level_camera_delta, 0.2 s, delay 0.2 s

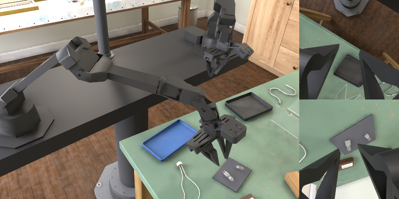R 204 593 508, 39 89 -25, 78 -17 60, 32. L 242 529 869, -7 100 -4, 68 8 73, 36. Camera 650, 0 60 80, 100 0 0

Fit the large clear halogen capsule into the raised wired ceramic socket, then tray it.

R509519495499499501500 L501505496499509494498
